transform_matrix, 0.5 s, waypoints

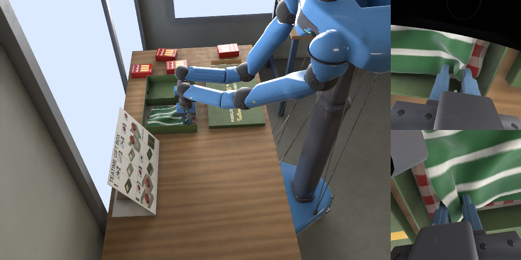R 564 -255 47, 1 0 -100, 100 -7 1, 24. L 559 -126 45, 0 0 -100, -100 7 0, 24. Base. Camera 574 1139 1397, -3 -67 -75, -99 9 -4
right matrix: 0.065 0.998 0.008 0.564 0.998 -0.065 -0.003 -0.255 -0.003 0.008 -1.000 0.047; gripper: 0.024
left matrix: -0.066 -0.998 -0.003 0.559 -0.998 0.066 0.001 -0.126 -0.001 0.003 -1.000 0.045; gripper: 0.024
base: 0.000 0.000 0.000

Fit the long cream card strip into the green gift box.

right matrix: 0.066 0.982 0.175 0.563 0.998 -0.065 -0.012 -0.254 -0.001 0.175 -0.985 0.132
left matrix: -0.066 -0.998 -0.003 0.558 -0.998 0.066 0.001 -0.125 -0.001 0.004 -1.000 0.131
